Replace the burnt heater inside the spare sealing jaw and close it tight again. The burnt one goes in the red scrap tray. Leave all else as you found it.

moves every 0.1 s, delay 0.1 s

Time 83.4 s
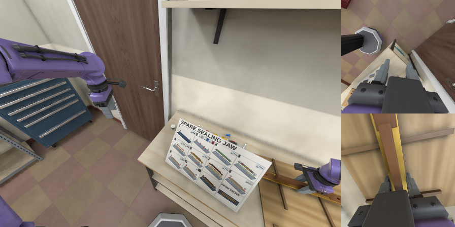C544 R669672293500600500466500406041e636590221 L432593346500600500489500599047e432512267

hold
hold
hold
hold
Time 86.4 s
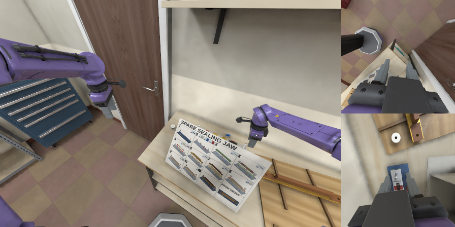C544 R613645344517598490452499412042e622565275 L432593346500600500489500599047e432511267

R441502541499501497500
R446502537499501498500
R456501531500501498500
R470501521
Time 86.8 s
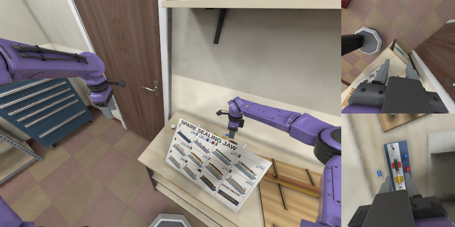C544 R592646358520597487450499413038e605566291 L432594346500600500489500599047e432511267

R484500511
R494500504501500500503
hold
R501500500500500500495
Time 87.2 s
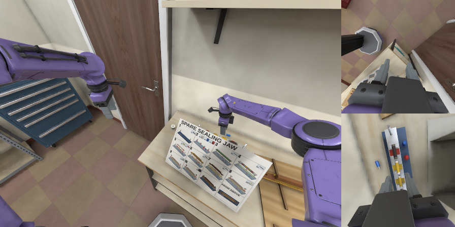C544 R586646362521597488450500414041e601567294 L432593346500600500489500599047e432512267

hold
hold
hold
R500500500
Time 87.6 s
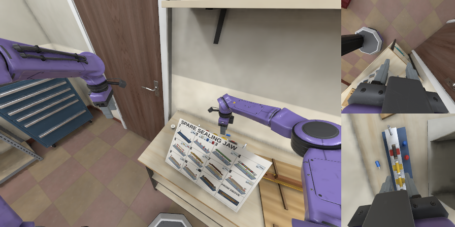C544 R586646362521597487450500414036e601567294 L432593346500600500489500599047e432512267

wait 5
R501500500
hold
hold
hold
R509503494500500500497e510503494
R520506488500500500490
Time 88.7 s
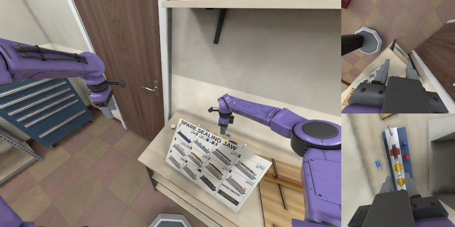C544 R588647361521597487450500414036e602567294 L432594346500600500489500599047e432512267

R533510480
R539512477
R539514477
R533515480
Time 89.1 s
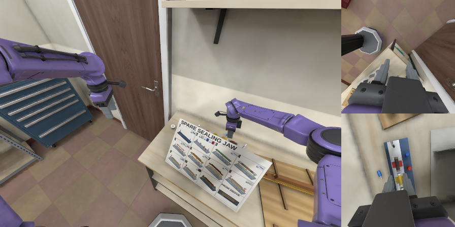C544 R600651355521597488450500414026e612568287 L432593346500600500489500599047e431512267

R521516487500500500500
R511516493
R503517497
R501517500
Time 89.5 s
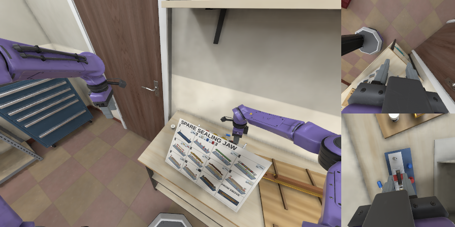C544 R606657351521597488450500414026e615570284 L432594346500600500489500599047e432512267

R500517500
R500516500
R500510500
hold
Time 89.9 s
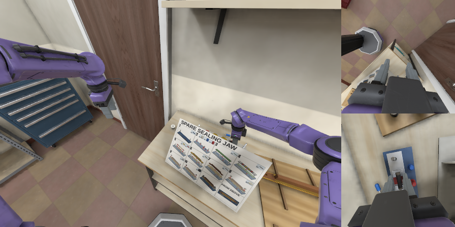C544 R606663351521597487450500414026e614573285 L432594346500600500489500599047e431512267

R499500500
hold
R500500500500500500482
R500500500
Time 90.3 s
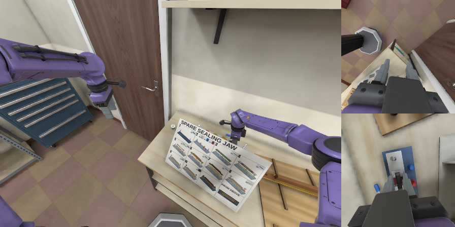C544 R606663351521597488450500414011e614573285 L432594346500600500489500599047e432512267

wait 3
R500500500500500500496
hold
hold
R500488500
R500475500
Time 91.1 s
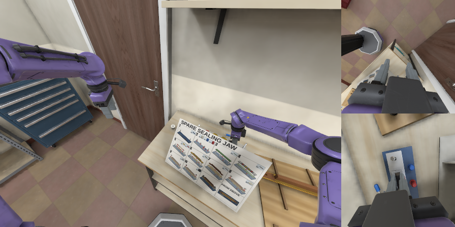C544 R605661351521597488450500414011e614573285 L432594346500600500489500599047e431512267

R499459499
R498450497
R496440495
R494433493
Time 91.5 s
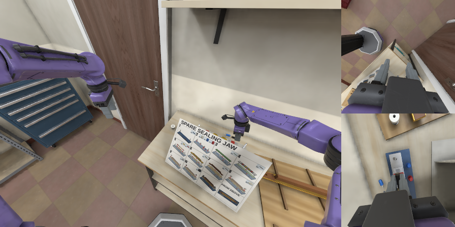C544 R605645351521597488450501414011e617564281 L432594346500600500489500599047e431512267

R492429492
R490428491
R486430487499500500500
R480433482
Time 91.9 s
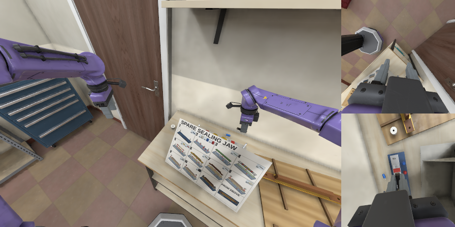C544 R601617347521597489450501413011e618553276 L432594346500600500489500599047e431512267

R471441473e501476483
R463450465
R456463458
R451473454
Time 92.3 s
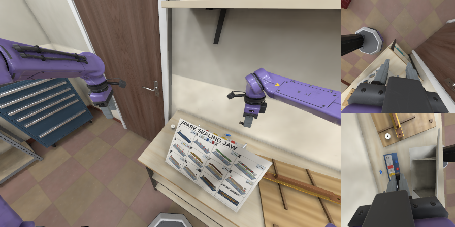C544 R590601336521597489450501413011e619545269 L432593346500600500489500599047e432512267

R449482452
R450487454
R459491462
R470493472
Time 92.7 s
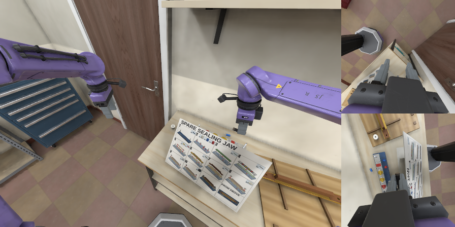C544 R573595320522597489450501413011e619542266 L432593346500600500489500599047e432512267

R483496484
hold
hold
hold
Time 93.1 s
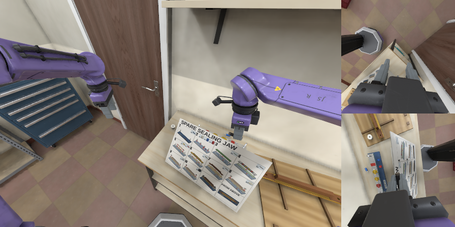C544 R568594316521597488450500414011e619541266 L432593346500600500489500599047e432512267

hold
hold
B500500505
B499500513
B499500523
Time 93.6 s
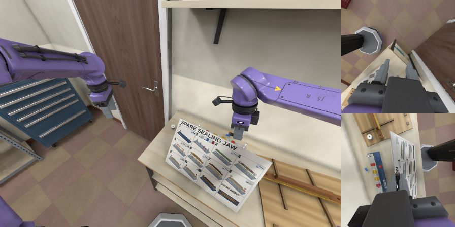C544 R568595316521597488450500414011e618541266 L432593346500600500489500599047e431512266

R498500500 L498500499 B498500532
B498500542
B498500550
B498500558
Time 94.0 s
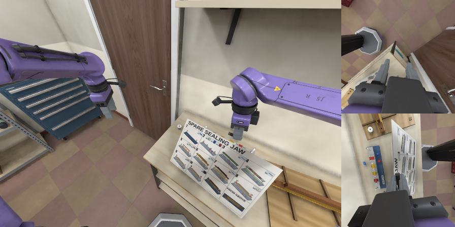C544 R568595316521597488450500414011e617541268 L432593346500600500489500599047e430511265

R499499500 L499500500 B497500564
B496500571
B496500576
B496500580
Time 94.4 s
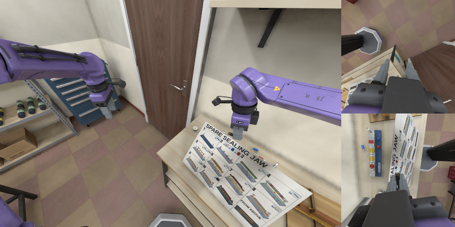C544 R568595316521597488450500414011e617541269 L432593346500600500489500599047e430511264

R499500500 L499500499 B496500583
R499500500500499500500 B496500585
R500500500 B496500586
B496500585
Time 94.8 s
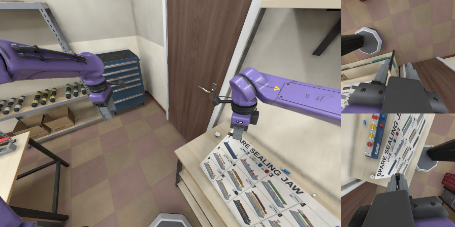C544 R568595316521597488450500413011e617541269 L432594346500600500489500599047e430511264

B496500584
B496500582
B496500579
B496500574
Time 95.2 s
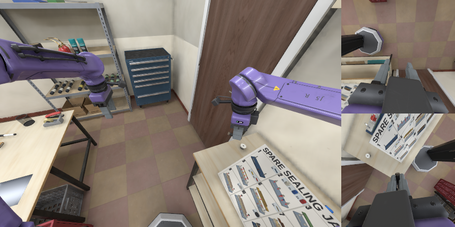C544 R568594316521597488450500413011e617541269 L432594346500600500489500599047e430511264

B496500568
B497500561
B497500554
B498500545
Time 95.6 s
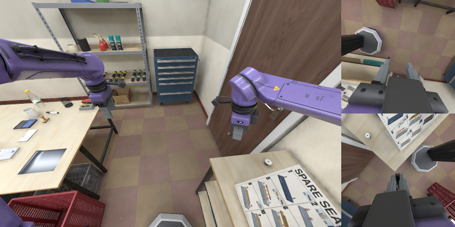C544 R568594316521597488450500413011e618541268 L432594346500600500489500599047e431511265

B498500537
R501500499 L502499500 B499500527
R502500499500501500500 B499500518
B499500508
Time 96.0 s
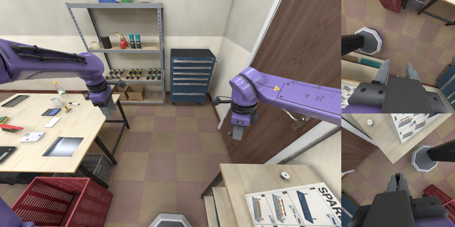C544 R568594316521597488450500413011e619541266 L432593346500600500489500599047e432511266

L502500501 B496500502
B489500500
B479500500
B469500501
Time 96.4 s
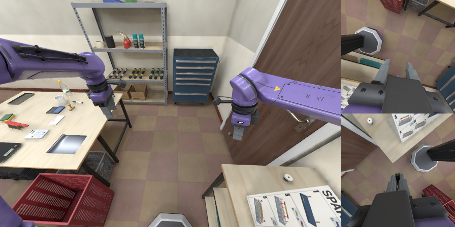C544 R568595315521597487450499414011e618541264 L432594346500600499489501599047e431511265

B460500501
B452500501
B445500501
B439500501
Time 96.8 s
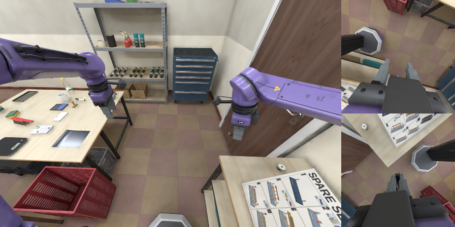C544 R568595316521597488450500414011e619541266 L433594346500600500489500599047e432512267

B434500501
B431500501
B428500501
B427500501
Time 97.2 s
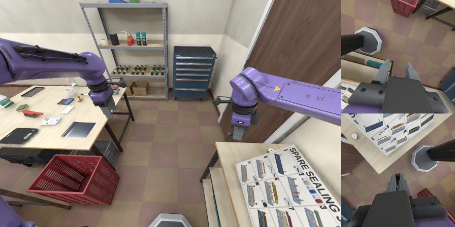C544 R568595316521597488450500414011e618541262 L432594346500600500489500599047e431512263

B428500500
B430500500
B433500500
B438500500
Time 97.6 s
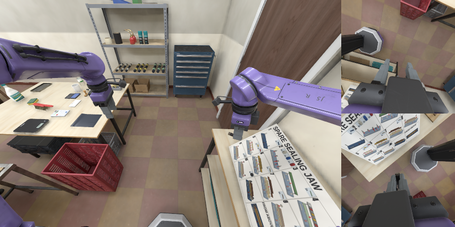C544 R568594316521597488450500414011e618541263 L432593347500600500489500599047e431512264

B444500500
B450500500
B458500500
B467500500
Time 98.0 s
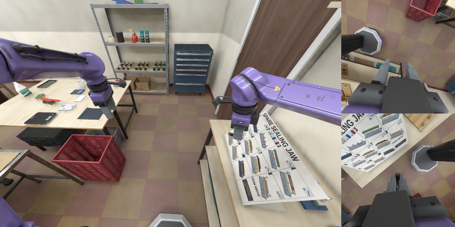C544 R568594316521597488450500414011e619541265 L433593347500600500489500599047e432512266

L500501502 B477500500
B486500500
hold
B500500494
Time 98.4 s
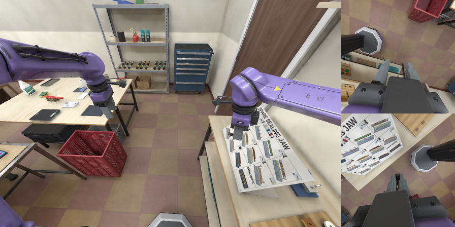C544 R568594316521597488450500414011e619541267 L432593347500600500489500599047e432512268

B501500487
B500500478
R502500498 L502499499 B500500471
B500500464
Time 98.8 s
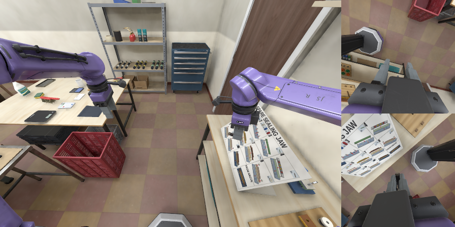C544 R568595316521597487450500414011e620541264 L433594346500600500489500599047e433511267

B500500457
B500500451
B500500445
L501500500 B500500439
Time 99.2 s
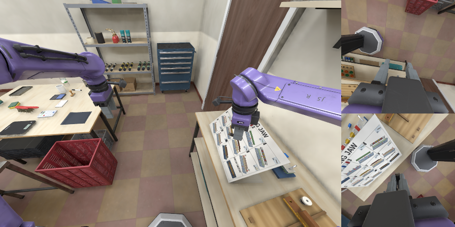C544 R568595316521597488450500414011e620541263 L433594346500600500489500599047e433512268

R501499499 B500500433
B500500428
L501499500 B500500425
R501500499 B500500421
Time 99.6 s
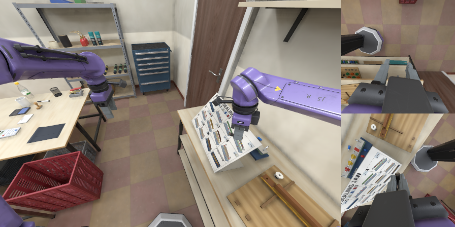C544 R569594316521597488450500414011e620541262 L433593346500600500489500599047e433512269

B501500418
L500500500 B501500415
B500500413
B500500412
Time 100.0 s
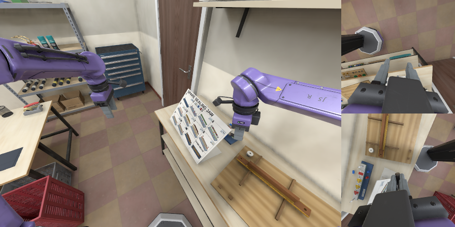C544 R569595315521597488450500414011e621541261 L433593347500600500489500599047e434512269

B500500412
B500500412
B500500412
B500500414
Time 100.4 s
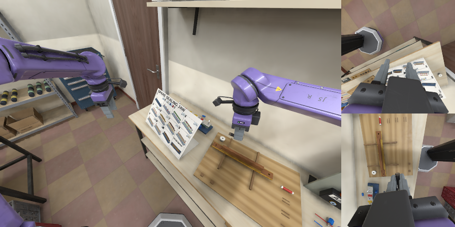C544 R569595315521597488450500414011e621541262 L433593347500600500489500599047e433512269

B500500417
B500500420
B500500423
B500500426
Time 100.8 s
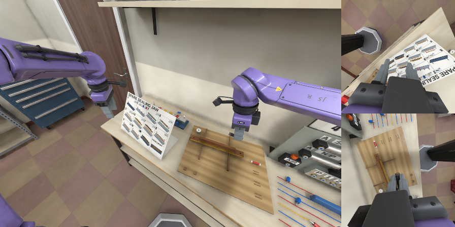C544 R569595315521597488450500414011e620541262 L433593347500600500489500599047e433512269

B500500431
R499500500 B500500437
L499500499 B500500443
B500500449
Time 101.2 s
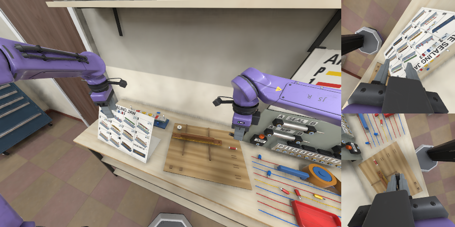C544 R569595315521597488450500414011e620541263 L433593347500600500489500599047e433512268

B500500455
R499499500 B500500462
B500500469
L499500500 B500500477
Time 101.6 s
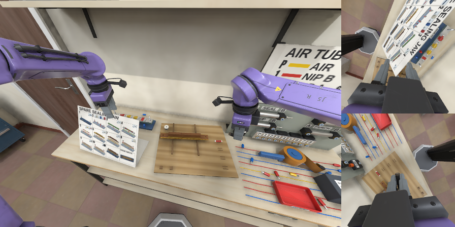C544 R568595316521597488450500414011e619541265 L433593347500600500489500599047e432512268

R499500500 B500500484
R498500500 L498500499 B500500492
hold
hold
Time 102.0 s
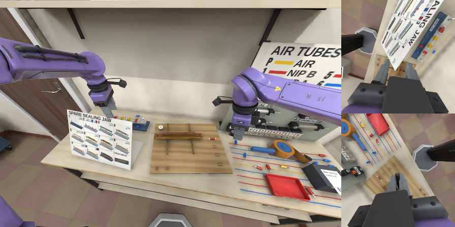C544 R568595316521597488450500414011e618541266 L432593346500600500489500599047e431511267

hold
L500500500
hold
hold
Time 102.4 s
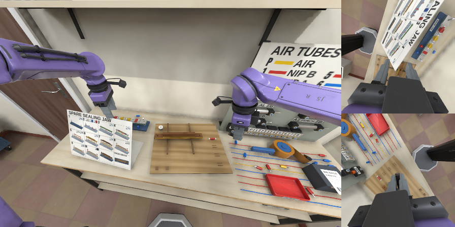C544 R568595316521597488450500414011e619541266 L432593346500600500489500599047e432511267

R509506497500499500500
R521512494
R538522489500497500500
R550528486500496500500
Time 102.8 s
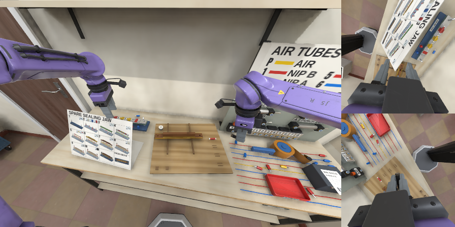C544 R577600313521597488452500412011e624545261 L433594346500600500489500599047e432511267

R558534483500496500500
R560535483500496500500
R561536483500495499500
R560535483500495499500
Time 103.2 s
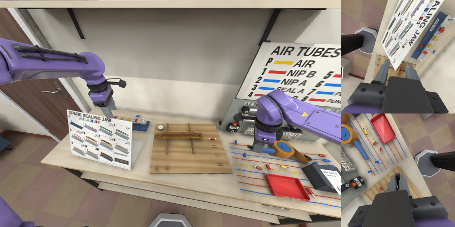C544 R596611308521597490456500410011e634559246 L432593346500600500489500599047e431512267

R560536483500495499500
R560536482499495499500e505576460
R560537482499495499500e497565461
R562537481499496498500
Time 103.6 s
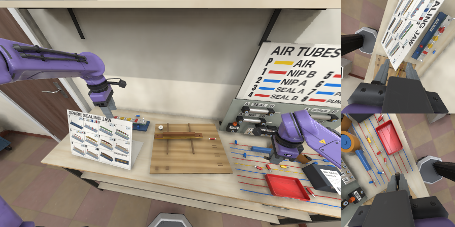C544 R617624303521597491462500408011e637585231 L432593346500600500489500599047e431512267

R562536482500496498500
R562535482500496498500
R562535482500496499500
R561537483500496499500
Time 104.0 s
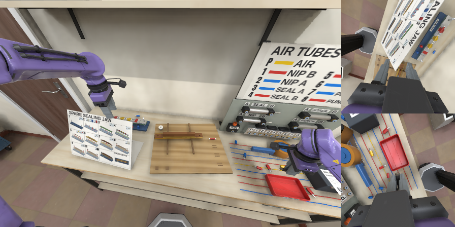C544 R640637297522597492467500406011e634597218 L432594346500600500489500599047e432512267

R550544486500496499500e488523484
R536550490e488524490
R519547495e490521495
R508537498500499499500e493515498
